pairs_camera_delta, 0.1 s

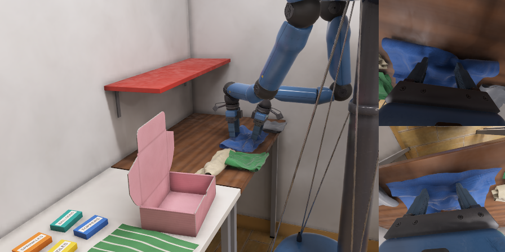R 333 42 1773, -17 90 40, -43 30 -85, 68. L 230 32 1821, 11 96 28, 42 -30 86, 66. Base. Camera 642, -5 -95 -31

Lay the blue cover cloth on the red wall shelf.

R: position x=+2 y=+6 z=+1 rotation rx=+0.1 ry=+1.4 rz=+0.4 grip=-4 | L: position x=+6 y=+4 z=+4 rotation rx=+0.1 ry=+2.0 rz=+0.6 grip=-3 | base forward=+0 left=+0 turn_left=+0.0
